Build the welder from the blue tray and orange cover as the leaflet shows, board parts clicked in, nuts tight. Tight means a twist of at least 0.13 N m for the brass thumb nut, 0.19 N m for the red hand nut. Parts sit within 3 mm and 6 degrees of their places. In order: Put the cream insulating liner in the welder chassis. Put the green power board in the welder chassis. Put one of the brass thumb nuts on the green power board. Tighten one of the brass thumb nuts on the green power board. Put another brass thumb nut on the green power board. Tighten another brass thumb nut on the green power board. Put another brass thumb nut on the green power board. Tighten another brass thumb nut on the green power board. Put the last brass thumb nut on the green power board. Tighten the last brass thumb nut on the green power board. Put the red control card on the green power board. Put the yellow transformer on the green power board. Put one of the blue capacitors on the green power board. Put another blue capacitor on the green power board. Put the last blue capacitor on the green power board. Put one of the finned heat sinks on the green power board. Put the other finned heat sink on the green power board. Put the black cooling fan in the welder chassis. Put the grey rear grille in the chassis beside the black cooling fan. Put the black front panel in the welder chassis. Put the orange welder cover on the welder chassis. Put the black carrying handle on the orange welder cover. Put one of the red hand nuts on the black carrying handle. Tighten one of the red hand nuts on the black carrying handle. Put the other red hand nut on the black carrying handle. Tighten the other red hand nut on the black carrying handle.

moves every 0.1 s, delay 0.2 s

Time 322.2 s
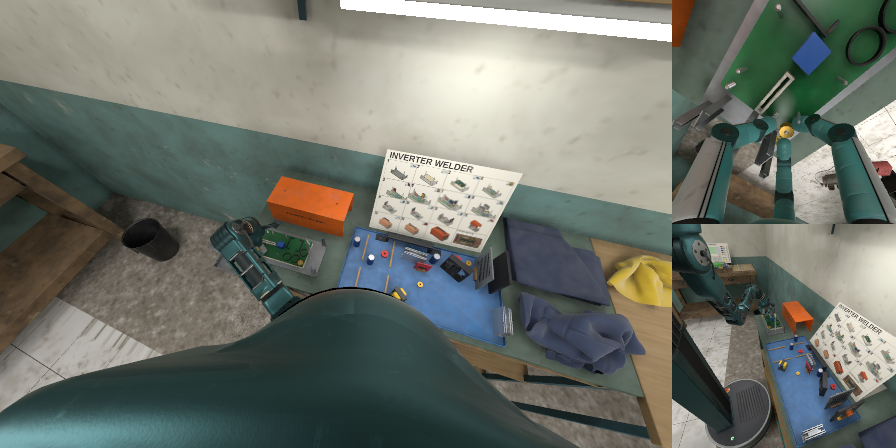C558 R428683338492599505491505400023t500481653i517510652m483510652e476641271

R500500500500515499500t500506498i493496497m507496497
R500500500500525499500t500507497i490494496m509495496
R499500500500518500500t500504498i494496497m506497497
R499500500500503500500t500497501i498499500m501500500
R499500501500485500500t500494502i501501501m498501502
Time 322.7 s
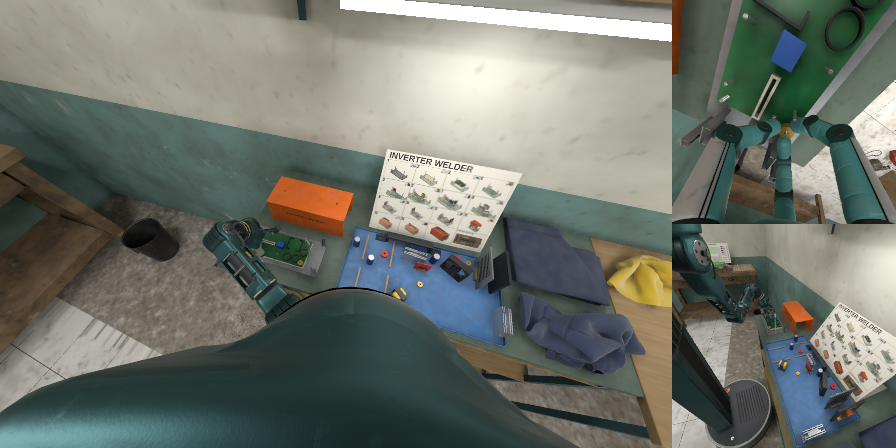C558 R428683338494600507467505406014t500487651i515509652m486508651e473639272

R500500501500474500500t500498501i499499500m499500501
R500500501500482500500t500504498i493496496m505497497
R500500500500497500500t500510496i487493493m511494494
R500500500500515500500t500510496i486492493m512493493
R500500501501526500500
